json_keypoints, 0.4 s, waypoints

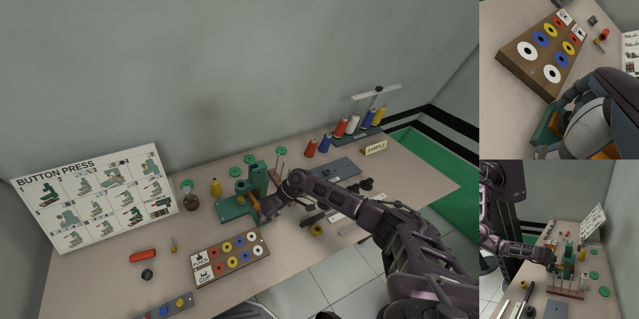R 413 -160 43, 2 0 -100, -26 97 0, 32, tips 12 9 104, 13 70 105, 5 36 62, -9 34 55, -18 33 50. Base. Camera 128 -14 700, 66 -9 -74, -14 -99 0
{"arm": {"points": [411.0, -160.0, 162.7, 419.7, -185.1, 42.8, 406.3, -134.8, 42.6], "thumb": [12.1, 8.5, 104.5], "index": [13.1, 70.1, 105.3], "middle": [5.3, 36.4, 62.2], "ring": [-8.7, 34.3, 54.9], "little": [-18.3, 33.1, 49.7]}, "base": [0.0, 0.0, 0.000]}

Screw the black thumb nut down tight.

{"arm": {"points": [425.2, -139.9, 162.4, 433.8, -164.8, 42.4, 420.3, -114.4, 42.4], "thumb": [12.1, 8.4, 104.5], "index": [13.0, 69.8, 105.4], "middle": [5.3, 36.5, 61.5], "ring": [-8.8, 34.4, 54.2], "little": [-18.1, 33.1, 49.8]}}
